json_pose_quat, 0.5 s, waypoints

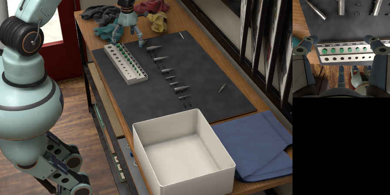R 454 270 102, 0 0 -100, -50 -87 0, 126, tips 0 -71 147, 62 35 147, -61 36 147. Base. Camera -45 -1430 1151, 25 74 -62, 94 -34 -3
{"arm": {"position": [0.454, 0.270, 0.102], "rotation": [0.000, 0.966, -0.259, 0.000], "gripper": 0.126, "thumb": [0.000, -0.071, 0.147], "index": [0.062, 0.035, 0.147], "middle": [-0.061, 0.036, 0.147]}, "base": [0.000, 0.000, 0.000]}

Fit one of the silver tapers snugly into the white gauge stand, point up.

{"arm": {"position": [0.506, 0.165, 0.122], "gripper": 0.091, "thumb": [0.000, -0.058, 0.147], "index": [0.043, 0.025, 0.147], "middle": [-0.043, 0.024, 0.147]}}
